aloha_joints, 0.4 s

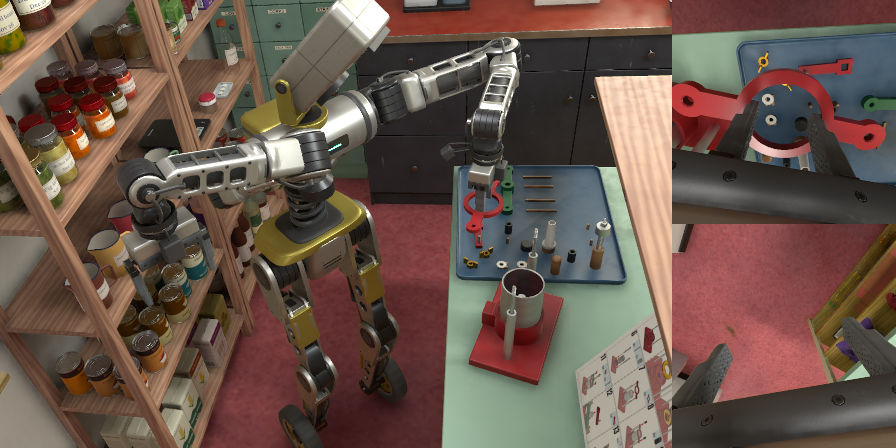R joints 122 -16 74 102 53 105 84, 282 -436 1271, 0 0 -100, 0 100 0, 110. L joints 112 71 -105 130 -81 90 -94, 328 265 1064, -1 0 -100, -47 88 0, 49. Torso joints 481. Base. Camera 1108 -613 2031, -65 39 -65, 60 79 -11
[1.950, 1.239, -1.840, 2.263, -1.414, 1.568, -1.646, 0.45, 2.133, -0.274, 1.292, 1.781, 0.929, 1.828, 1.468, 1.00, 0.481, 0.000, 0.000, 0.000]

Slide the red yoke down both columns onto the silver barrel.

[1.961, 0.905, -1.746, 1.949, -1.294, 1.612, -1.634, 0.47, 2.133, -0.273, 1.292, 1.781, 0.929, 1.828, 1.467, 1.00, 0.481, 0.000, 0.000, 0.000]
